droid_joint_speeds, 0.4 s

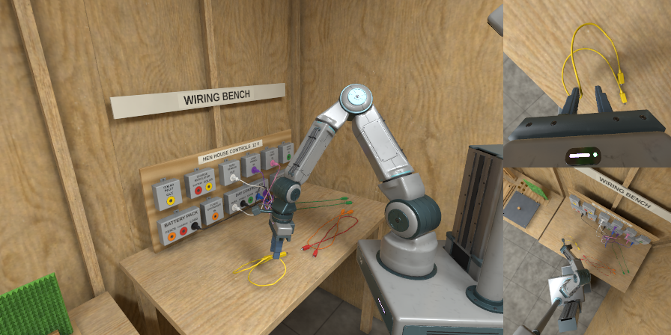R joints 59 32 61 132 -54 31 29, 461 -39 97, 19 4 -98, 24 -97 1, 30. Torso joints 521. Base. Camera 445 765 658, 9 -95 -31, -100 -8 -5

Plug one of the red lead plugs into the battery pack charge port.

[1.30, 0.02, 0.52, 0.34, 0.16, -0.32, -1.20, 0.73, -0.004, 0.000, 0.000, 0.000]
